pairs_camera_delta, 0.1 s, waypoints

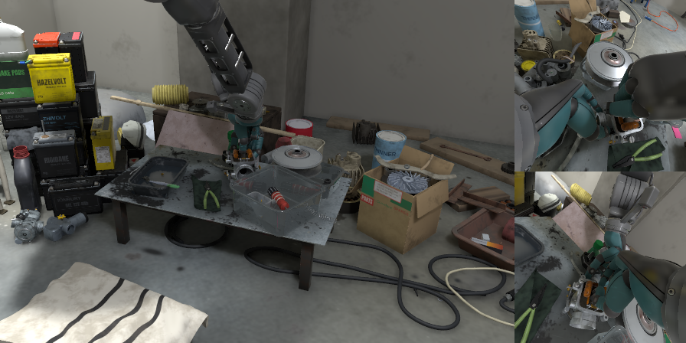R -34 -52 1277, -1 88 47, 5 -47 88, 0, tips 19 38 105, 19 52 107, 7 45 63, -11 43 56. L -39 -37 1323, -26 91 -32, -87 -37 -32, 17, tips 15 -23 124, 15 -67 125, 7 -45 63, -10 -43 56. Base. Camera 639, 2 -89 -46

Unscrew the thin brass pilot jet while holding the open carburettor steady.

R: position x=-3 y=+2 z=+0 rotation rx=-0.4 ry=-6.7 rz=-2.9 thumb thumb_x=+0 thumb_y=-1 thumb_z=+0 index index_x=+0 index_y=+0 index_z=+0 middle middle_x=+0 middle_y=+0 middle_z=+0 ring ring_x=+0 ring_y=+0 ring_z=+0 | L: position x=-2 y=+0 z=+1 rotation rx=+0.1 ry=+0.0 rz=+0.0 grip=-15 thumb thumb_x=+1 thumb_y=-11 thumb_z=-3 index index_x=+1 index_y=+7 index_z=-2 middle middle_x=+0 middle_y=+0 middle_z=+0 ring ring_x=+0 ring_y=+0 ring_z=+1 | base forward=+0 left=+0 turn_left=+0.0
